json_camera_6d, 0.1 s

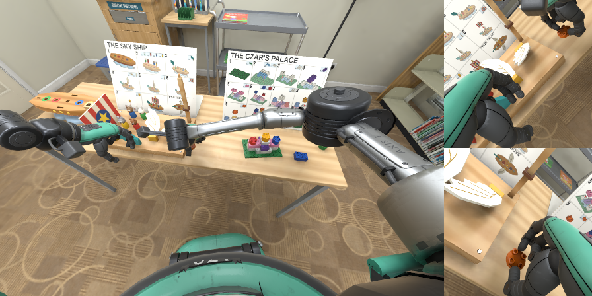R -115 -6 570, -2 57 82, 11 -81 57, 16, tips 17 24 107, 18 65 108, 6 44 67, -10 40 60, -21 40 54. L -317 12 473, -1 59 81, -41 73 -54, 44, tips 15 -17 124, 24 -76 126, 6 -76 125, -10 -40 66, -21 -39 59. Base. Camera 530, 2 -58 -81
{"right": {"position": [-0.115, -0.006, 0.570], "rotation": [-0.994, -0.100, 0.041, 0.106, -0.814, 0.571], "gripper": 0.016, "thumb": [0.017, 0.024, 0.107], "index": [0.018, 0.065, 0.108], "middle": [0.006, 0.044, 0.067], "ring": [-0.010, 0.040, 0.060], "little": [-0.021, 0.040, 0.054]}, "left": {"position": [-0.317, 0.012, 0.473], "rotation": [0.912, 0.337, -0.235, -0.410, 0.733, -0.543], "gripper": 0.044, "thumb": [0.015, -0.017, 0.124], "index": [0.024, -0.076, 0.126], "middle": [0.006, -0.076, 0.125], "ring": [-0.010, -0.040, 0.066], "little": [-0.021, -0.039, 0.059]}, "base": [0.000, 0.000, 0.000]}

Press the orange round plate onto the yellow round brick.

{"right": {"position": [-0.072, -0.044, 0.552], "rotation": [-0.997, -0.072, 0.032, 0.078, -0.816, 0.573], "gripper": 0.012, "thumb": [0.016, 0.025, 0.105], "index": [0.018, 0.061, 0.106], "middle": [0.006, 0.045, 0.065], "ring": [-0.010, 0.041, 0.058], "little": [-0.021, 0.040, 0.053]}, "left": {"position": [-0.317, 0.012, 0.473], "rotation": [0.912, 0.337, -0.234, -0.410, 0.733, -0.543], "gripper": 0.044, "thumb": [0.015, -0.016, 0.124], "index": [0.024, -0.076, 0.126], "middle": [0.006, -0.075, 0.125], "ring": [-0.010, -0.040, 0.066], "little": [-0.021, -0.039, 0.059]}, "base": [0.000, 0.000, 0.000]}
